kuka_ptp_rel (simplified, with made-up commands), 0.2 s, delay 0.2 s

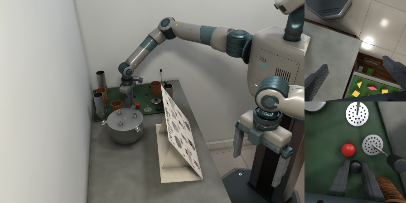R joints 90 82 -125 80 -83 55 -127, 437 -714 20, 0 0 -100, 84 55 0, 27. L joints 113 47 -94 109 -71 97 -118, 548 251 398, 0 0 -100, 0 100 0, 128. Torso joints 751. Base. Camera 1094 558 1050, -44 -69 -58, -82 57 -5

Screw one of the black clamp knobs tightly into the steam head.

R: PTP_REL {A1 3.21, A2 1.85, A3 2.60, A4 1.99, A5 -1.50, A6 5.29, A7 -1.88}
R: GRIP(0.4)
